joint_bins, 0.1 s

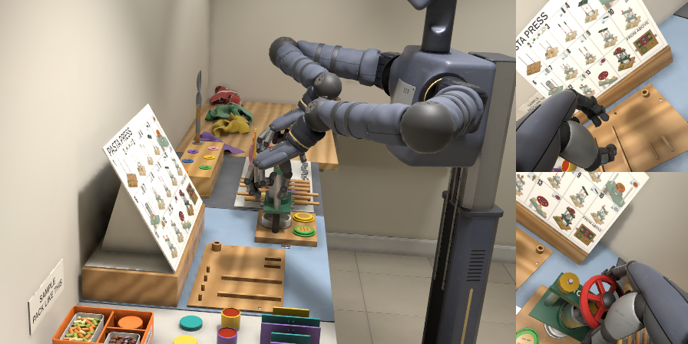R joints 95 30 -99 137 55 -100 116, 406 -77 1013, 1 0 -100, 98 -19 1, 96, tips 15 -11 123, 24 106 124, 6 102 126, -10 40 62, -22 39 57. L joints 98 59 -105 129 54 -64 69, 478 185 1003, -1 0 -100, -98 19 1, 35, tips 15 -22 124, 24 -72 126, 7 -72 125, -10 -41 66, -22 -39 59. Torso joints 726. Base. Camera 717 1595 1521, -14 -94 -31, -99 13 6

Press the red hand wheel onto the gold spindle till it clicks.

131 128 133 128 134 126 126 255 128 128 128 128 128 128 128 128 128 128 128 128 128 128 128 128 128 128 128 128 128 128 94 128 128 128 128 128 128 128 128 128 128 128 128 128 128 128 128 128 128 128
